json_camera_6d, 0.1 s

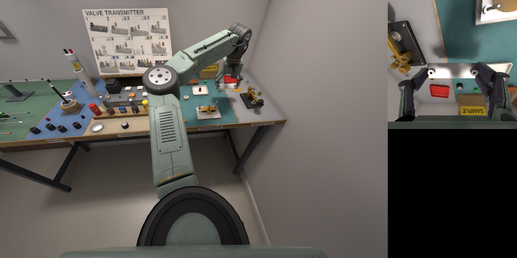R 184 -242 704, 6 43 90, -100 1 7, 99. Base. Camera 482, 0 -64 -76
{"arm": {"position": [0.184, -0.242, 0.704], "rotation": [-0.019, 0.902, -0.430, -0.998, 0.010, 0.066], "gripper": 0.099}, "base": [0.000, 0.000, 0.000]}

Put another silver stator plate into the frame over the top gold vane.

{"arm": {"position": [0.151, -0.231, 0.670], "rotation": [0.030, 0.936, -0.350, -0.997, 0.055, 0.061], "gripper": 0.085}, "base": [0.000, 0.000, 0.000]}
